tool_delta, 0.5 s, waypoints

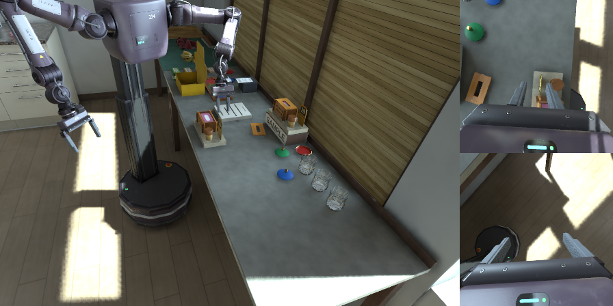R -550 688 918, 33 93 -14, -40 0 -92, 110. L 5 696 1260, 11 94 -34, -95 0 -31, 40. Base. Camera 1691, 3 61 79, 100 -6 0

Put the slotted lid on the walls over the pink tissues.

R501499500 L433325576494499519545 B500500500
